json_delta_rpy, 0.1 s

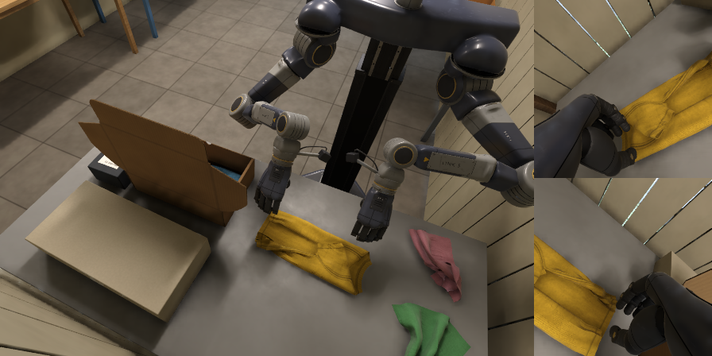R 484 -148 903, 0 0 -100, 100 -1 0, 24, tips 15 27 124, 21 67 125, 4 66 125, -13 67 122, -28 69 109. L 457 87 901, 0 0 -100, -100 1 0, 25, tips 15 -27 124, 21 -66 125, 4 -67 125, -12 -66 122, -27 -69 109. Base. Camera 912 -22 1642, -55 -21 -81, -40 92 4

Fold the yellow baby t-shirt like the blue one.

{"right": {"position": {"x": 5.4, "y": 1.9, "z": -3.8}, "rotation": {"roll": -0.2, "pitch": 1.5, "yaw": 0.1}, "grip": 0.26, "middle": {"middle_x": 0.0, "middle_y": 1.2, "middle_z": 0.1}, "little": {"little_x": -0.1, "little_y": 1.3, "little_z": 0.0}}}
